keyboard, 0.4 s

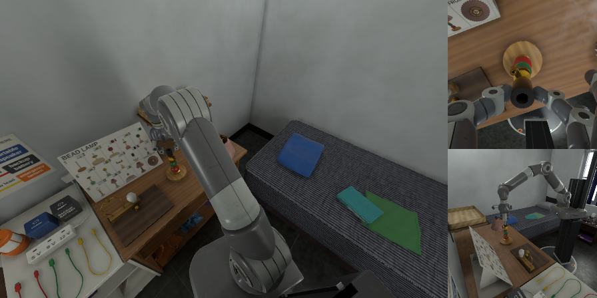R -301 665 617, 0 100 1, 93 0 37, 25, tips 0 -25 175, 30 95 176, 0 24 177, -30 95 176. Base. Camera 1649, 0 73 69, 100 0 0

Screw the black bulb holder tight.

> f1 w1 e46 x15
